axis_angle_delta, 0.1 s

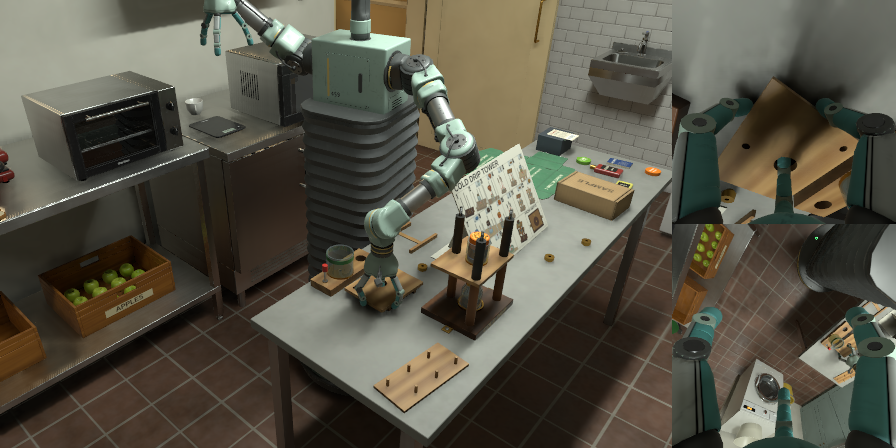R 364 -268 606, 0 0 -100, 0 100 0, 142, tips 0 -82 147, 71 41 147, -71 41 147. L 509 360 24, 0 0 -100, 81 -59 0, 81, tips 0 49 147, 41 -23 147, -43 -25 147. Base. Camera 1632 942 1001, -72 -47 -51, -54 84 -1

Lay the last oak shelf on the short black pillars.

right position: 0.0 0.0 0.0
left position: 0.0 0.0 0.1; gripper: 6.5; thumb: 0.0 -2.2 -0.4; index: -3.0 1.6 -0.9; middle: 3.1 1.8 -0.9
base: 0.0 0.0 0.0
